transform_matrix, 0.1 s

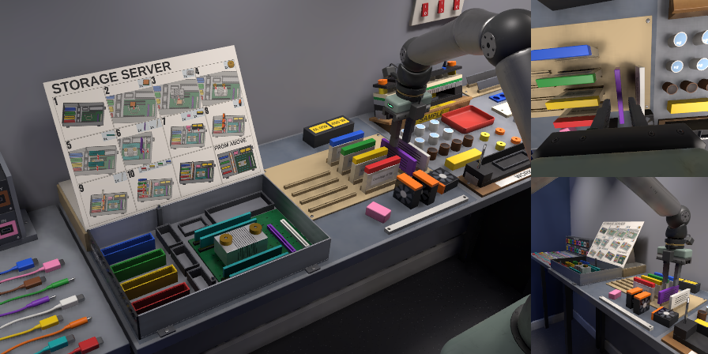R 627 -176 86, 0 0 -100, 0 -100 0, 32. Camera -227 790 825, 68 -46 -57, -53 -85 4
matrix: 1.000 -0.003 -0.001 0.627 -0.003 -1.000 0.003 -0.176 -0.001 -0.003 -1.000 0.086; gripper: 0.032

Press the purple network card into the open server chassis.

matrix: 1.000 0.002 -0.003 0.626 0.002 -1.000 0.003 -0.176 -0.003 -0.003 -1.000 0.082
